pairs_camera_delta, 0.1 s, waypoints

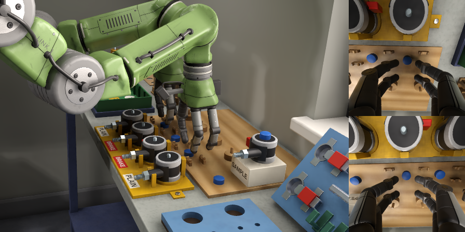R 50 54 1004, 1 92 38, -35 -35 87, 33, tips 18 -25 147, 18 25 146, -18 25 146, -18 -25 146. L -8 -4 1149, 2 93 38, -35 -35 87, 34, tips 18 25 147, 18 -25 147, -18 -25 147, -18 25 147. Base. Camera 442, 5 -93 -36

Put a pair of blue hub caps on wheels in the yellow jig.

R: position x=+0 y=+7 z=+3 grip=-3 thumb thumb_x=+0 thumb_y=+4 thumb_z=-1 index index_x=+0 index_y=-2 index_z=+0 middle middle_x=+0 middle_y=-2 middle_z=+0 ring ring_x=+0 ring_y=+2 ring_z=+0 | L: position x=+0 y=+7 z=+4 grip=-4 thumb thumb_x=+0 thumb_y=-4 thumb_z=+0 index index_x=+0 index_y=+4 index_z=+0 middle middle_x=+0 middle_y=+3 middle_z=+0 ring ring_x=+0 ring_y=-4 ring_z=+0 | base forward=+1 left=+0 turn_left=+0.0
